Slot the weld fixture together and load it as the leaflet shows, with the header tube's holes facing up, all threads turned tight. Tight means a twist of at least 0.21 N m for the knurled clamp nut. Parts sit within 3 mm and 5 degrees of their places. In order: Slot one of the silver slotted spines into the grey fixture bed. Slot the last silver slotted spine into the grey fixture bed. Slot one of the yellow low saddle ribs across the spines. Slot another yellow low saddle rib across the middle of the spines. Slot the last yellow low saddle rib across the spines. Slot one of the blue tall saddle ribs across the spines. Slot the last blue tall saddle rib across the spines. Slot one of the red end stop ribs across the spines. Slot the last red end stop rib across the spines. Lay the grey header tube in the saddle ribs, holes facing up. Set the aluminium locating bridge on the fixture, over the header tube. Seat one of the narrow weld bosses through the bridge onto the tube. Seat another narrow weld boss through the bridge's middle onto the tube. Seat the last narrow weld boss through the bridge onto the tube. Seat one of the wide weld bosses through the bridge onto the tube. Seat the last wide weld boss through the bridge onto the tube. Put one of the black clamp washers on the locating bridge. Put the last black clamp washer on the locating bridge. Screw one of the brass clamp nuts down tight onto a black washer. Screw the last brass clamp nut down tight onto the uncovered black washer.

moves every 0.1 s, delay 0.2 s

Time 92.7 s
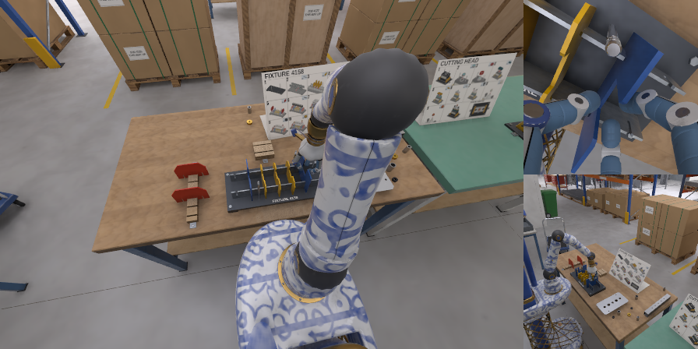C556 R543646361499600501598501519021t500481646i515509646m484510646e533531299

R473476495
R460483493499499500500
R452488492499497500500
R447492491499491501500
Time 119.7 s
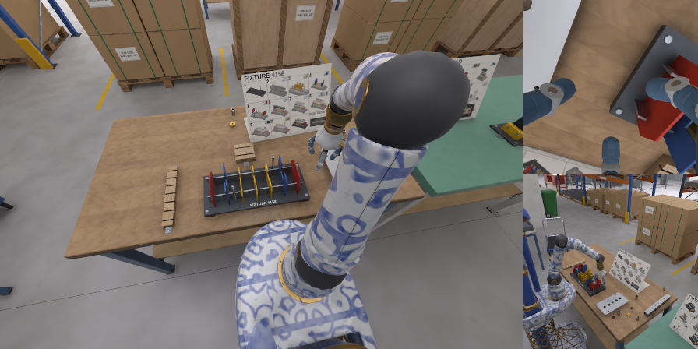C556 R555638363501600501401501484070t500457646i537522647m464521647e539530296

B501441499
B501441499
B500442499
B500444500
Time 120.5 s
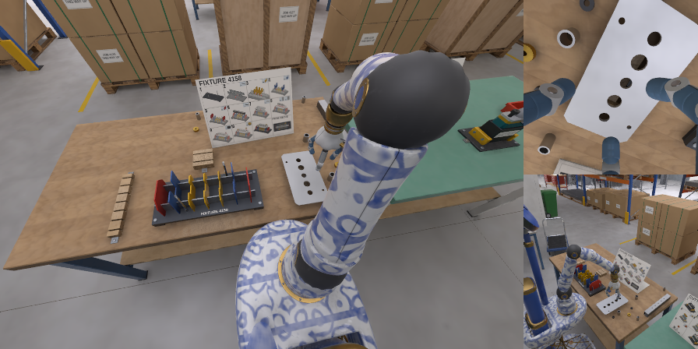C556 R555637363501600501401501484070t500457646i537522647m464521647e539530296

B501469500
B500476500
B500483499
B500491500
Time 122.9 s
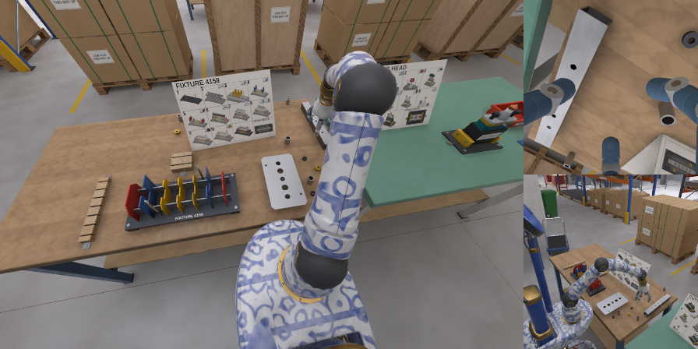C556 R562642416506597523403510480070t500457646i537522647m463521647e544548326

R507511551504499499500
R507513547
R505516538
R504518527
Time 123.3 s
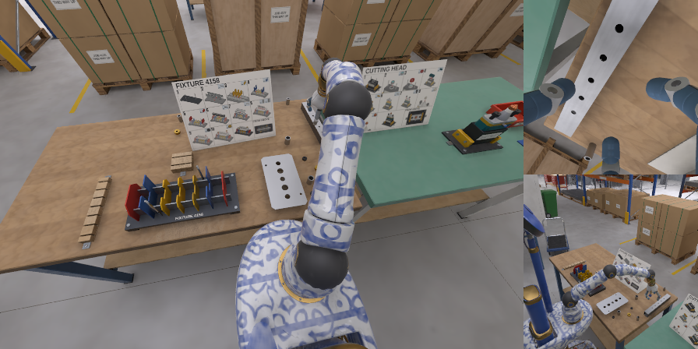C556 R564646437507596527403513480070t500457646i537522647m463521647e547564340

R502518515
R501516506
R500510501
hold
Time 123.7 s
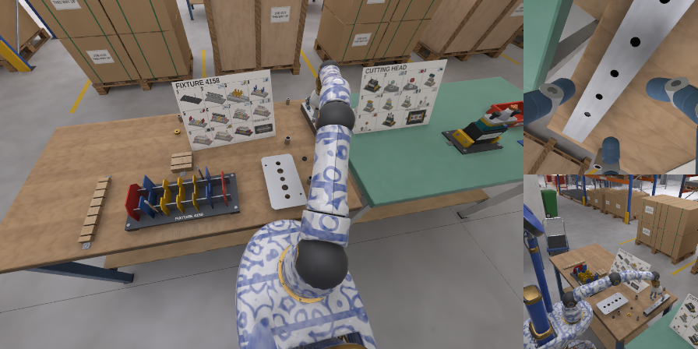C556 R565654447507596528403513480070t500457646i537522647m463521647e548583349

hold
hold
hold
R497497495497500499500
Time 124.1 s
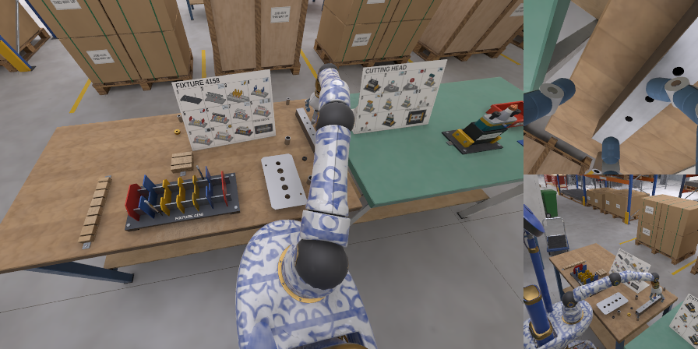C556 R566655447507596528403513480070t500457646i537522647m463521647e548583350

R493495489494500499500
R489492483491500498500
R487490478489501498500
R485490476488501498500
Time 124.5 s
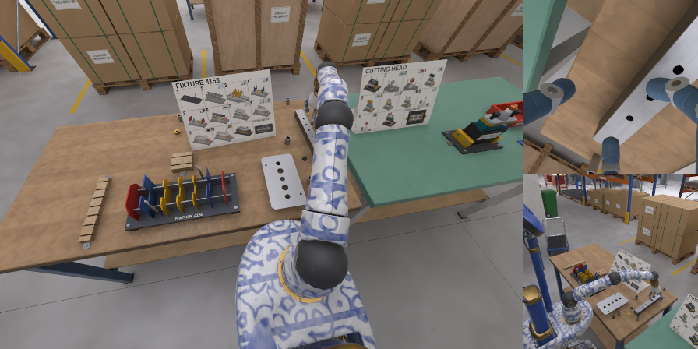C556 R564654444508597523403513479070t500457646i537522647m463521647e547582350

R485492477488501497500
R488498482490500498500
R491504487493500499500
R496510492
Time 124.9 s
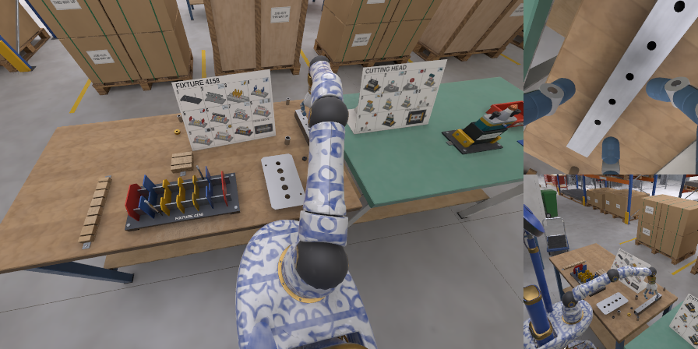C556 R558651434512599508403514478070t500457646i537522647m463521647e542579349

R498512497
R500509500499500500500
R500503500
hold
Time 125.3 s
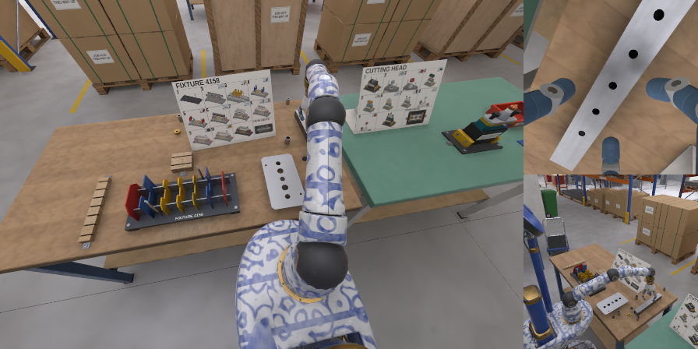C556 R557655431513599504404513477070t500457646i537522647m463521647e541579349

hold
R499508498
R498517497
R498524497500500499500
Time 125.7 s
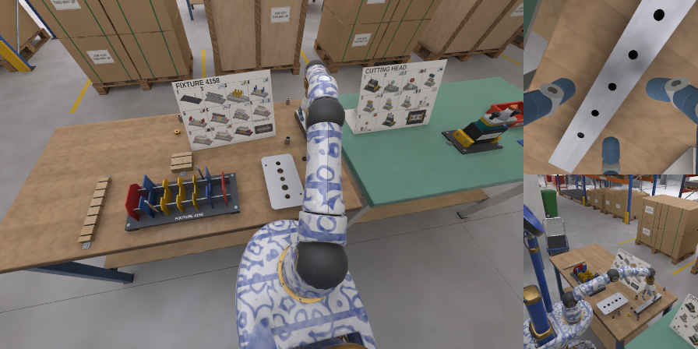C556 R557655431513599503404513477070t500457646i537522647m463521647e541580349

R498527497
R499524498
R500518499
R500510500
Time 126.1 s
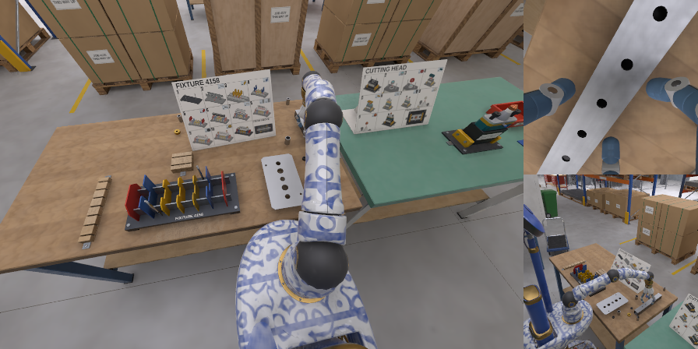C556 R556665430514599503404514477070t500457646i537522647m463521647e540581350

hold
hold
hold
hold
Rt500502500i497498500m502498500
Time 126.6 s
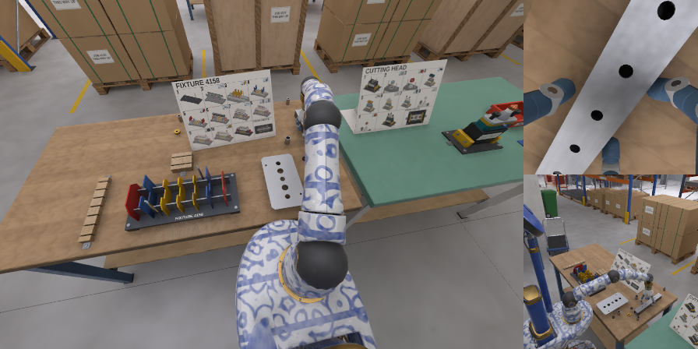C556 R556669430514599503404514477070t500457646i537522647m463521647e540583351

Rt500508500i492496500m507496500
Rt500512500i489494500m511494500
Rt500512500i489494500m511494500
Rt500501500i495497500m505497500
Rt500510497i488492495m511493495
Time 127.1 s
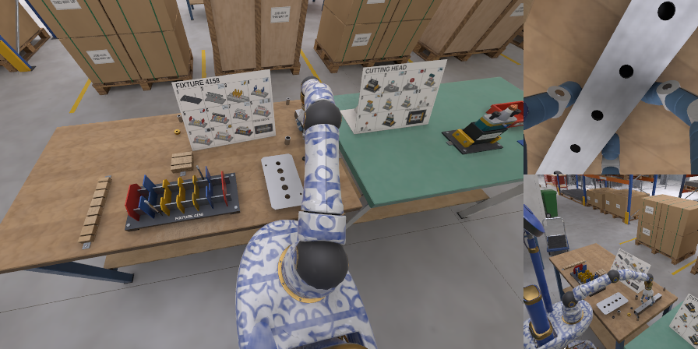C556 R556669430514599503404514477054t500464647i529518647m471517647e540583351

Rt500521492i477485487m523485488
Rt500530487i470481480m530481481
R500498500t500529488i476482484m524483484
R500490500t500532487i482482487m518482487
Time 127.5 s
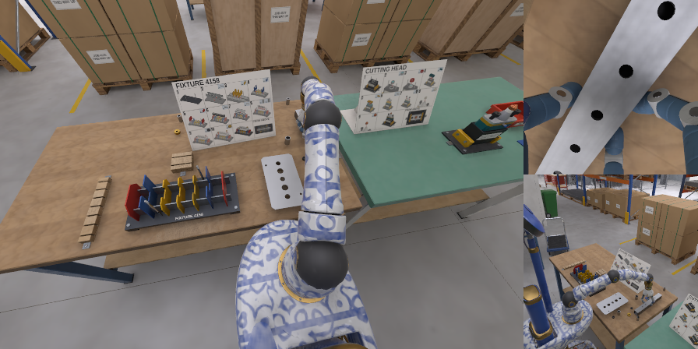C556 R556669430514599503404514477037t500464647i516515643m484515643e540583351

R500479500i488482490m512483490
R500466499
R498458497501501500500
R490459493501504500500
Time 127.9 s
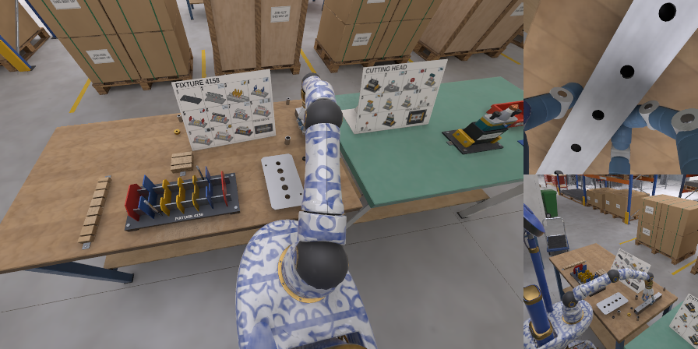C556 R556665430513599503404514477029t500465647i506515640m494515640e540582350

R481465488500507500500
R470470481500510501500e480470485
R462472475500512501500e476465480
R457474471500514501500
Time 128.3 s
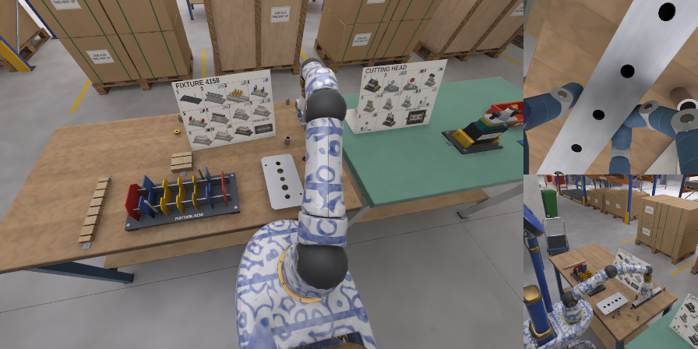C556 R550650426513599503402513484029t500465647i506515640m494515640e538572346

R455477470500515501500
R454480470500516501500
R453482469500516501500
R453483469499516501500
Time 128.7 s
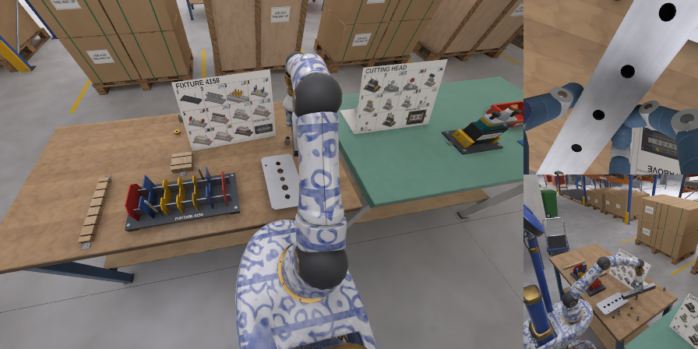C556 R533641414511599501401511504029t500465647i506515640m494515640e528558337

R453484469499516501500
R453484469499516501500
R453485469500516500500
R453486469500516500500
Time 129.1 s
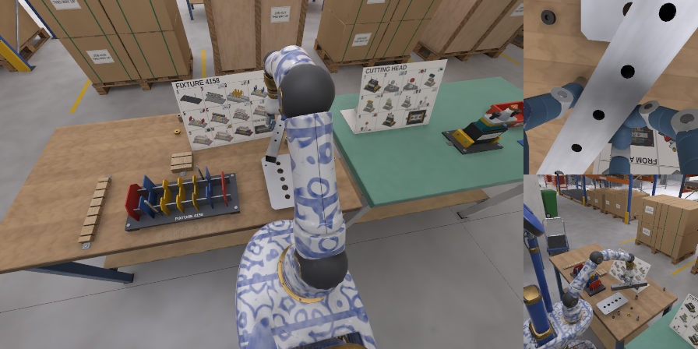C556 R514636401509600498404510527029t500465647i506515640m494515640e520549327

R453486469499517500500
R453486469499517501500
R453487469499516501500
R453488469499516500500
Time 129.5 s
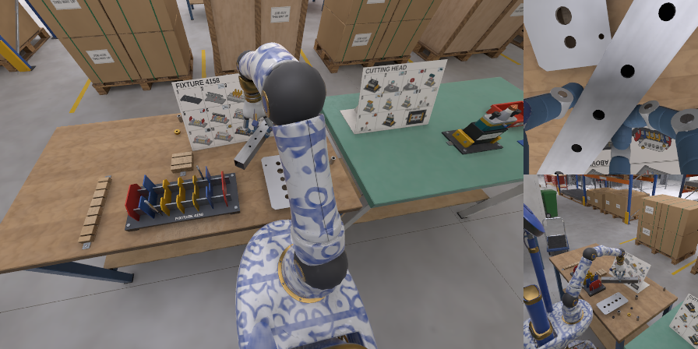C556 R494631388508600496413509549029t500465647i506515640m494515640e513544318

R453488469499516500500
R453489469499516500500
R453489469499516500500
R453490469499516500500
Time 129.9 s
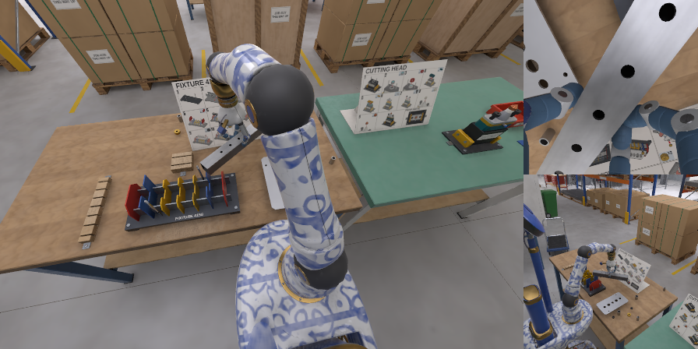C556 R475627375507600494427509568029t500465647i506515640m494515640e508541311

R453490469499516500500
R453491468498516500500e480504489
R453492469498516500500
R453495469499516500500
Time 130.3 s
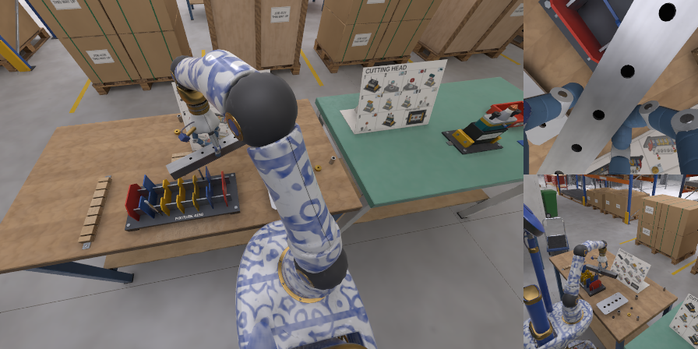C556 R455624362505599491445510583029t500465647i506515640m494515640e501541306

R454496470499516500500
R455500470499515500500
R458504472499514500500
R467510478499512500500
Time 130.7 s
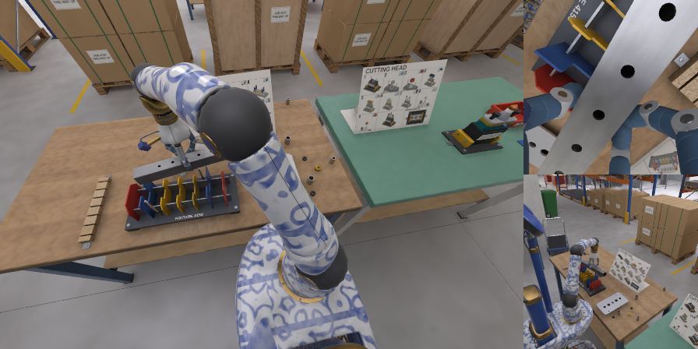C556 R436623349503599489466512593029t500465647i506515640m494515640e493544302

R477513485499509500500
R489516492
R496515497
R500509499
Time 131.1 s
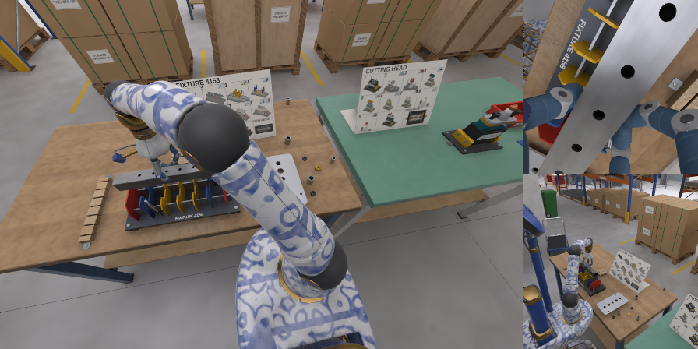C556 R423629340502599487481513597029t500466647i506515640m494515640e485548300

hold
R501497500
hold
R501496500499500500500
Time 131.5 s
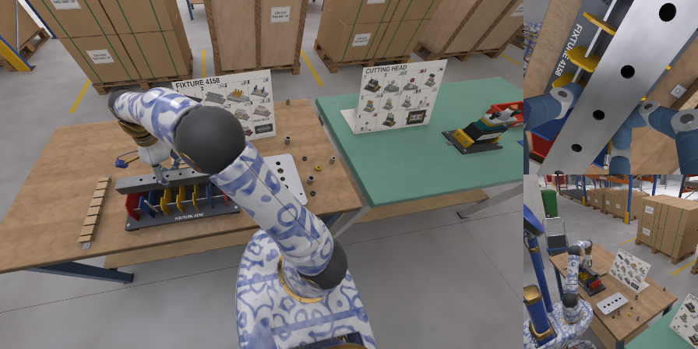C556 R422633339502599487481513597029t500466647i506515640m494515640e484549300

hold
R501498500
R502500499501500499500
R503501498
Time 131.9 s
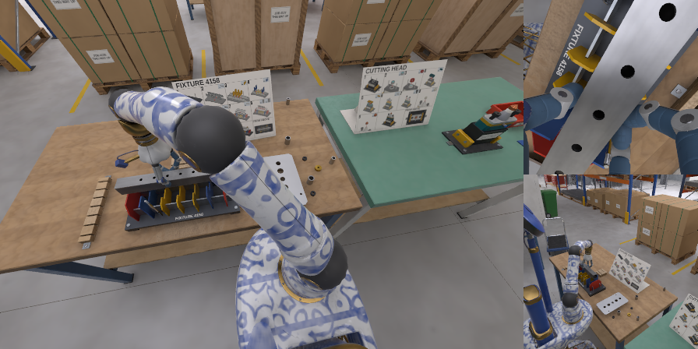C556 R422633339502599487481514597029t500466647i506515640m494515640e484549300

R504501497502500499500
R504502498502500498500
R503502498
R502502499
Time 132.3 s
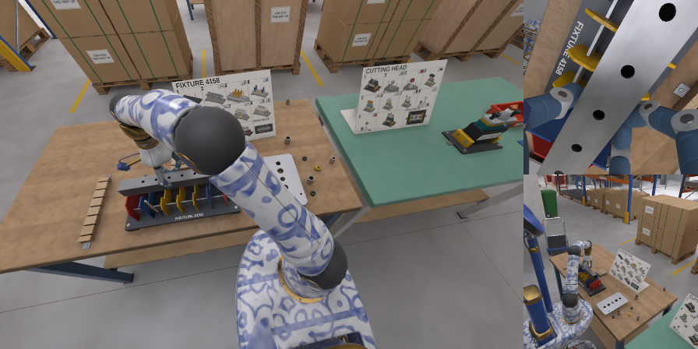C556 R423635339503599489481511597029t500466647i506515640m494515640e484549299

R501502499500500499500
R500502500
R500503500
R501503500
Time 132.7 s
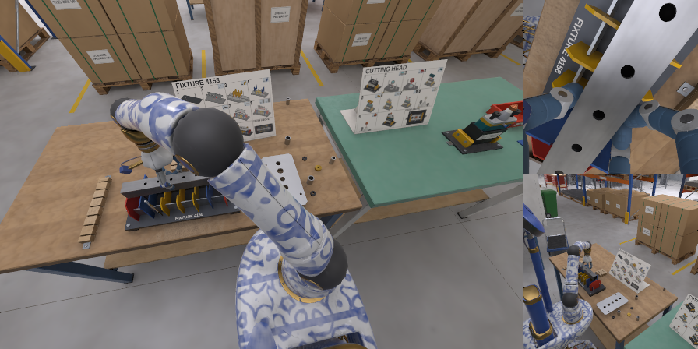C556 R424637338505599490481511598029t500466647i506515640m494515640e483549299

R500502499
R497501499
R497501499
R498501499
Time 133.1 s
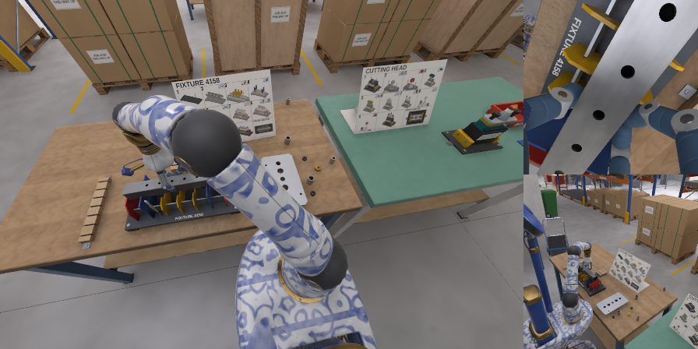C556 R424639338505599490481511598029t500466647i506515640m494515640e482550299

R500501499
R500502500
R501503500
R501503500500500501500
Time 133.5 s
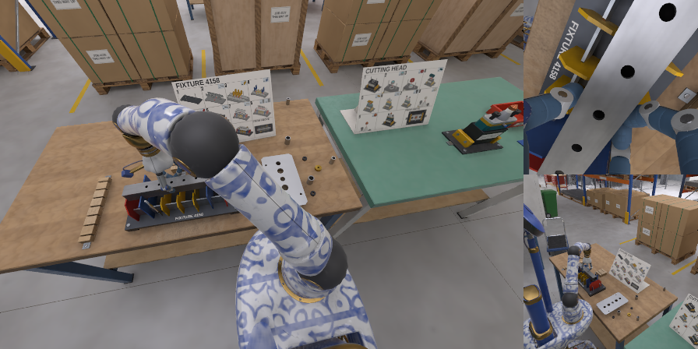C556 R423641338505599490481511598029t500466647i506515640m494515640e481551299

R502502500500500502500
R502502500
R502502500499500502500
R502503500
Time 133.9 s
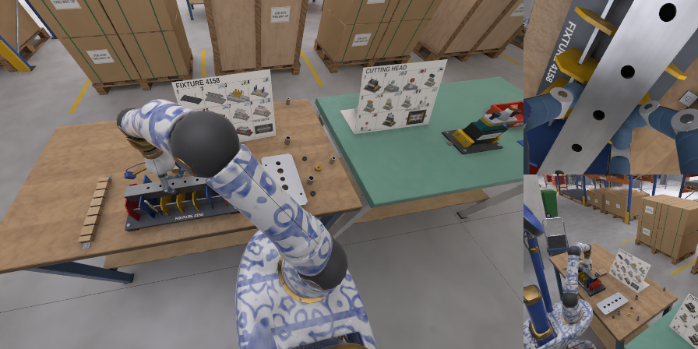C556 R423644338504599490481511598029t500466647i506515640m494515640e481551300

R502503500
R502503500500501501500
R501502500
R501502500500500501500
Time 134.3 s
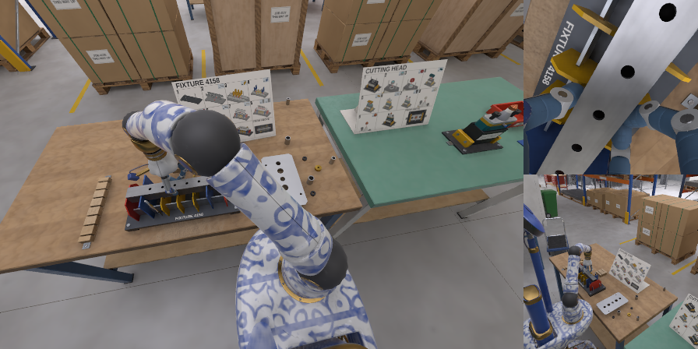C556 R424646338502599489481511598029t500466647i506515640m494515640e482551300

R501503499
R501503499
R501501500
hold
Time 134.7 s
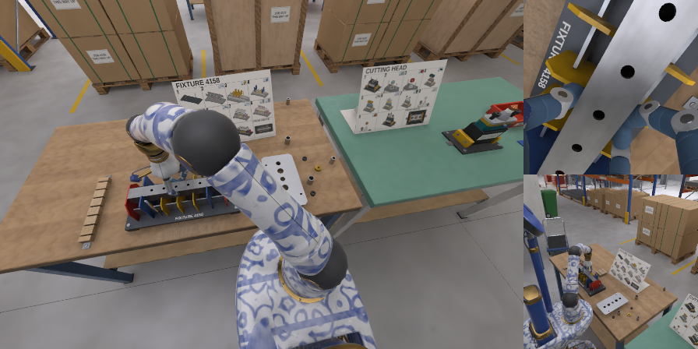C556 R424649338501599490481510598029t500466647i506515640m494515640e482551301

R500497500500500500500
hold
hold
hold
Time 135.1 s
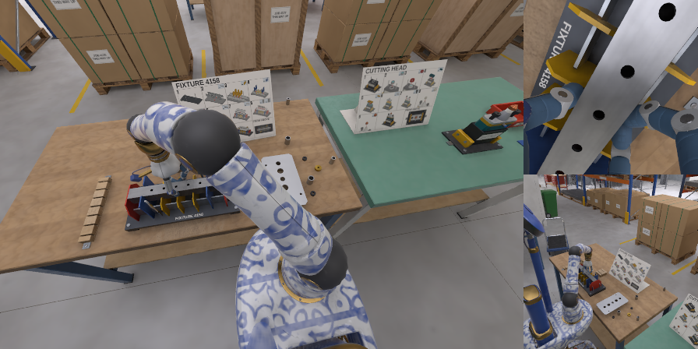C556 R424649338501599489481511598029t500466647i506515640m494515640e482551301

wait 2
Ri487483489m512484489
R501499499t500524491i494487494m506487494
R501498499t500505498i512498503m488498503
R501497500t500487500i531509506m469509506
R500496500t500483500i537512506m463512506
